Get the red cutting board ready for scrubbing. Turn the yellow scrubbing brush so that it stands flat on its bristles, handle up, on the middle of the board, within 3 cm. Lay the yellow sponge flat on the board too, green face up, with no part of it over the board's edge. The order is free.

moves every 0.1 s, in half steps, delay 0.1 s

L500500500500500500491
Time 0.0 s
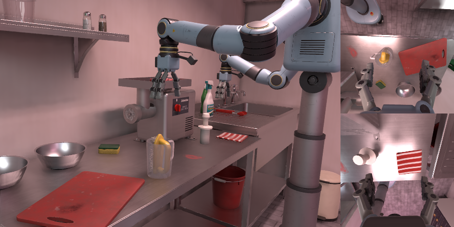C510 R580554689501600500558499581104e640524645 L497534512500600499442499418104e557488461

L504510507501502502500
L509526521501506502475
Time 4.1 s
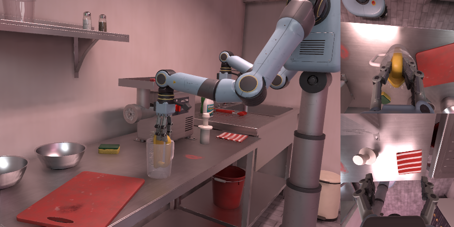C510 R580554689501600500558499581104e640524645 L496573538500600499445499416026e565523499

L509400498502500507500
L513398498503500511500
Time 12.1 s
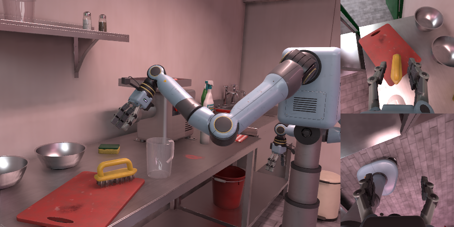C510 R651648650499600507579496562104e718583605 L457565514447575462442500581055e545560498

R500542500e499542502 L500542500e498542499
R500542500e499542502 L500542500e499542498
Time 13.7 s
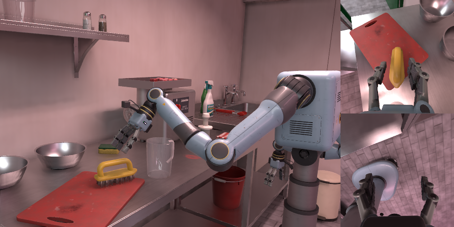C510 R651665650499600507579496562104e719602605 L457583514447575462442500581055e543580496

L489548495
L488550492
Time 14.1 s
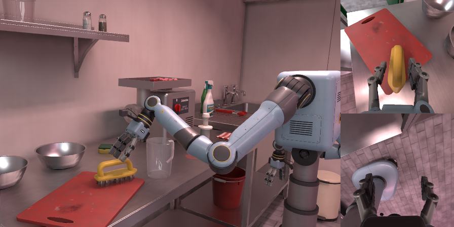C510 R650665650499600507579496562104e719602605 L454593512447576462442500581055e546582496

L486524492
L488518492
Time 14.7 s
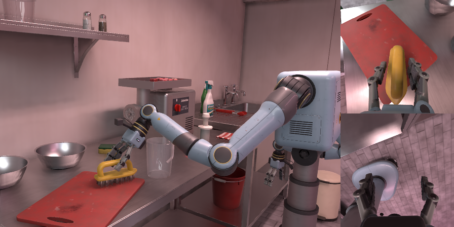C510 R651665650499600507579496562104e719602605 L451597511447575462442500581055e546583496

L502500501500498500460
L500500500500500500460
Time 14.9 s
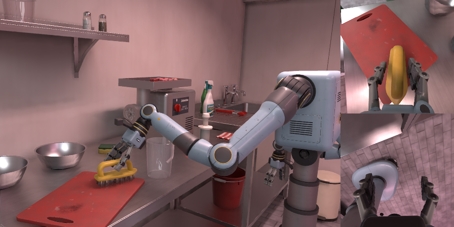C510 R651665650499600507579496562104e719602605 L452597511447576461441500581051e546583496

L500498500500500500460
L500498500500500500467
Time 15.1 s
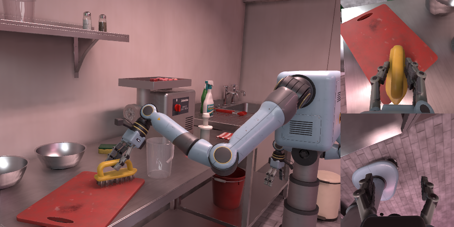C510 R651665650499600507579496562104e719602605 L452597511447575461441500581026e546583496

hold
L501490498
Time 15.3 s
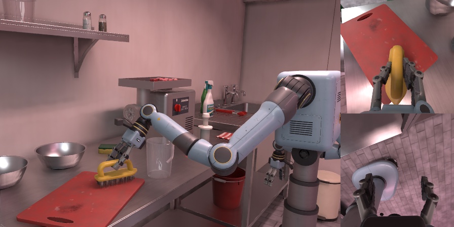C510 R650665650499600507579496562104e719602605 L451597511447576461441500581025e546583496

L499476496
L493466488
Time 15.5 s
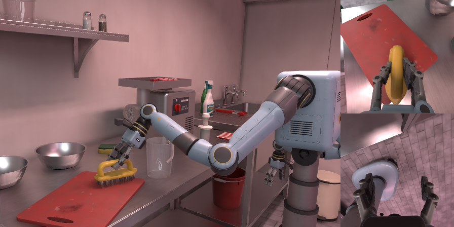C510 R650665650499600507579496562104e719602605 L452596510447576461441500581025e546582496

L486464477
L483470472
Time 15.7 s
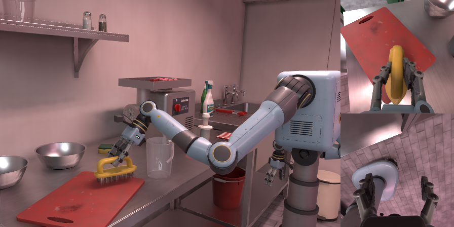C510 R650665650499600507579496562104e719602605 L450591508447576461441500581025e544580495

L484478475
L490486483
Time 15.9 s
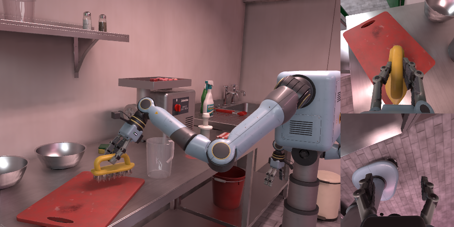C510 R650665650499600507579496562104e719602605 L448589505447576462441500581025e543577493

hold
hold
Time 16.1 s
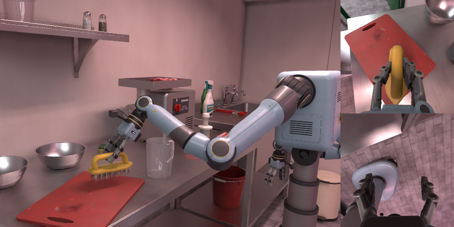C510 R650665650499600507579496562104e719602605 L448588504447576462441500581025e543577493

hold
L490502485500508500500
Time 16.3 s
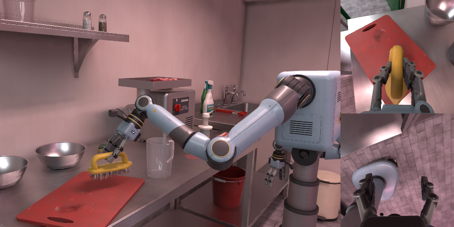C510 R651665650499600507579496562104e719602605 L447588504447576462442500581025e543577493

L479504465500516500500
L466506445502522501500
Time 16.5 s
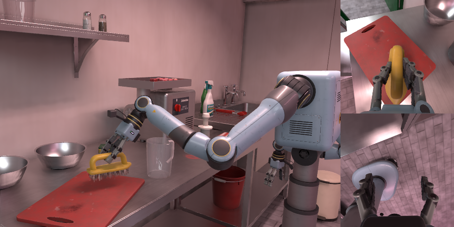C510 R650665650499600507579496562104e719602605 L445589501445576464446500584025e543575489

L458508434502528501500
L457512432502528501500
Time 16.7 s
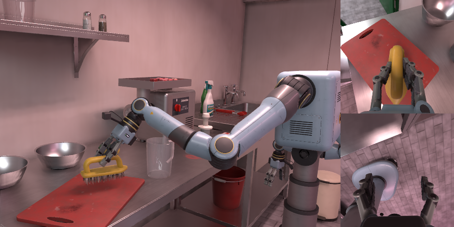C510 R650665650499600507579496562104e719602605 L441590494442576470454500589025e544571482

L460516435501524502500
L469524448501516502500
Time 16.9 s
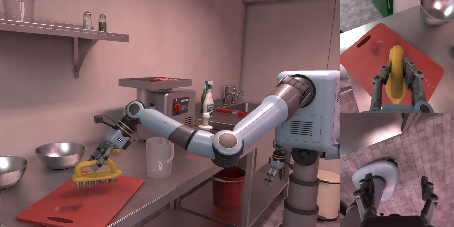C510 R650665650499600507579496562104e719602605 L436592486439576477463499593025e545567477

L479530463500508500500
L488528482
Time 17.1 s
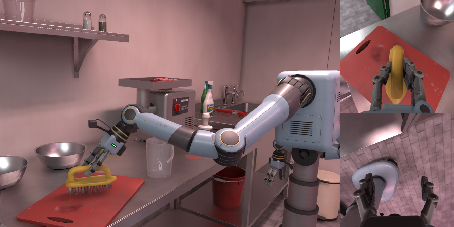C510 R651665650499600507579496562104e719602605 L434595483439576479465498594025e545566476

L495522495500502500530
hold
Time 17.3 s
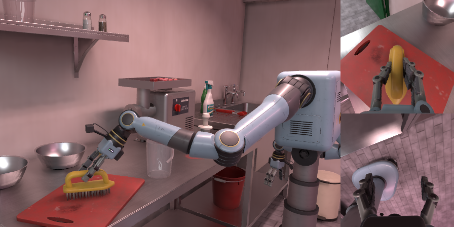C510 R650665650499600507579496562104e719602605 L433597483438576479466498594026e545567476

L502508501500500500500
hold
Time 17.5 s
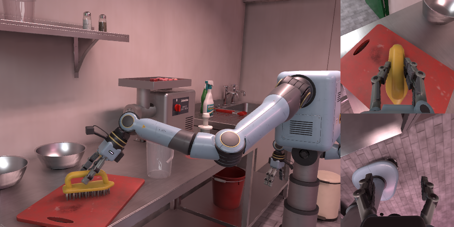C510 R650665650499600507579496562104e719602605 L433598482438576479466498594047e545567476

hold
hold
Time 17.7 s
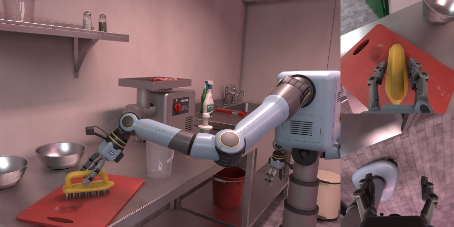C510 R651665650499600507579496562104e719602605 L434598483438576479466498594055e545567476

L501498498
hold
hold
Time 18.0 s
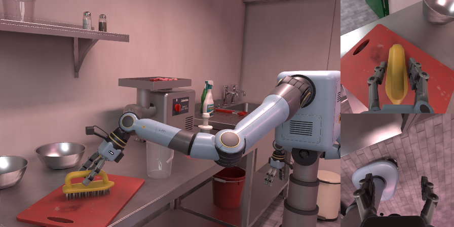C510 R651665650499600507579496562104e719602605 L433598482438576479466498594055e545567476

hold
L509478505
L519456507500498500503
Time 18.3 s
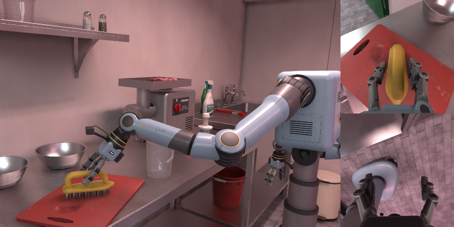C510 R650665650499600507579496562104e719602605 L435595483438576479466498594055e545567476

L525432507
L528422512501500498509
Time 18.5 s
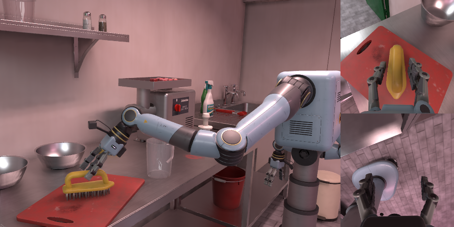C510 R651665650499600507579496562104e719602605 L437590484438576478465498594058e546564472

L526418532498500491500
L523426557498498487507
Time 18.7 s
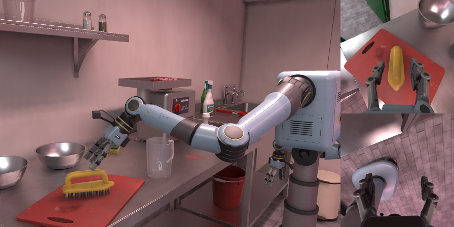C510 R651665650499600508579496562104e719602605 L440581486440577478465500594066e545561472

L524454586494500484500
L525480603488506484504
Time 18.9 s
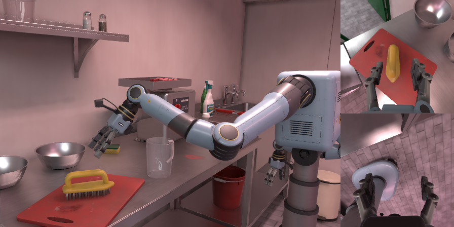C510 R651665650499600507579496562104e719602605 L443576497446580476466505594072e541564480

L524498613487508488500
L524502615486508492503
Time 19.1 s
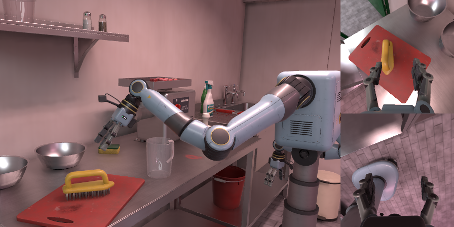C510 R650665650499600507579496562104e719602605 L445576506447581475469509594074e537569492

L522506614487510494500
L520508614490510497504
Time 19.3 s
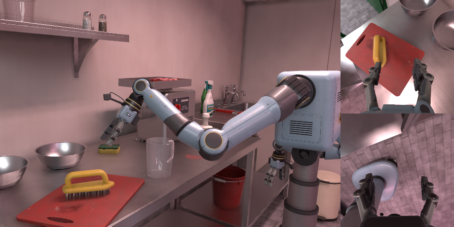C510 R650665650499600507579496562104e719602605 L447577521448581472473515595079e536573504

L516510613491512502500
L511510613493512504503
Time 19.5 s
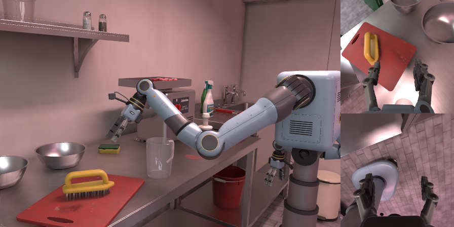C510 R651665650499600508579496562104e719602605 L449578533446580472477518596083e537576515

L507514614494514507500
L503516615495516509503
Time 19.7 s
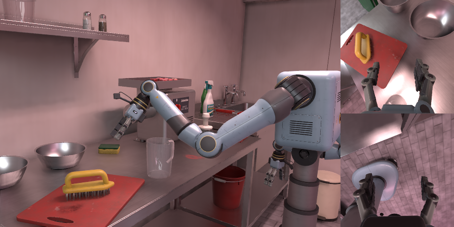C510 R651665650499600507579496562104e719602605 L449579542444578473480519596084e539579526

L495520613497520512500
L489524611500522515503
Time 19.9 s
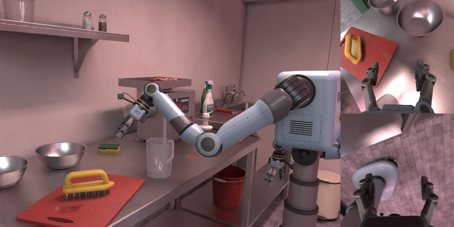C510 R651665650499600507579496562104e719602605 L448582557438575477488520597088e541581535

L483530610501524517500
L480532609503526518503
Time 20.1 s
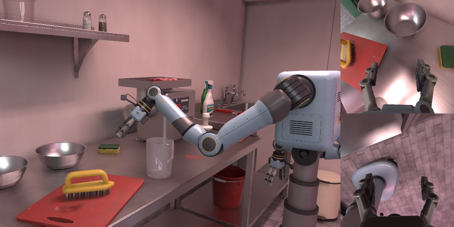C510 R650665650499600507579496562104e719602605 L447584566433572481493520598090e545583542

L476536607507528519500
L474540605511530520500
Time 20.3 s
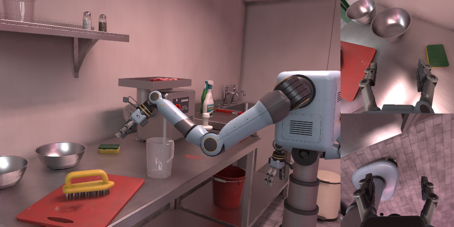C510 R651665650499600507579496562104e719602605 L443589580426567491504517598092e547583547

L477546604515530521500
L478548600517530519504
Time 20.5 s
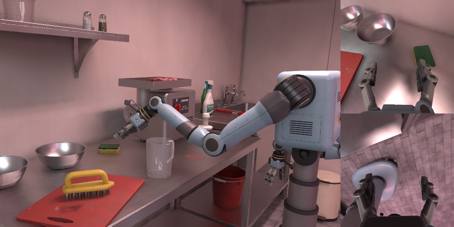C510 R650665650499600507579496562104e719602605 L441593589422563500511514598092e550584550

L481548590520526518500
L485542575522522517500
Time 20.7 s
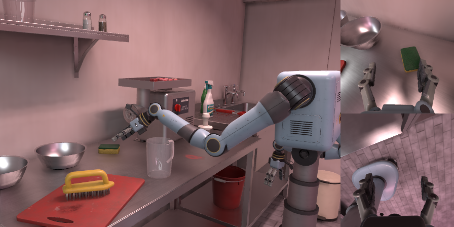C510 R651665650499600507579496562104e719602605 L439599601418556514521507597096e551585552

L491534554520518512500
L495524532514512508500
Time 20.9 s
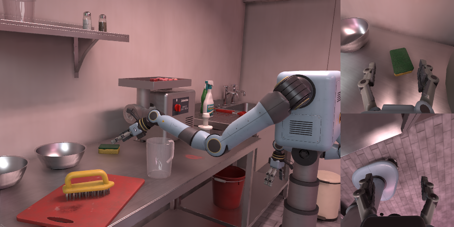C510 R651665650499600507579496562104e719602605 L438602605417553520525503597096e552586552

L498512514509506505500
hold
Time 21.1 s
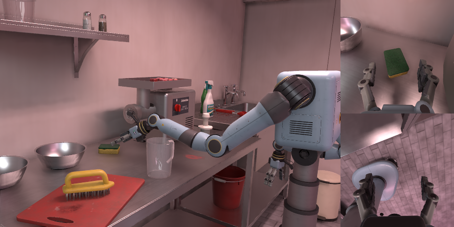C510 R650665650499600507579496562104e719602605 L438603607417550524528500596096e552586552

hold
L499500498
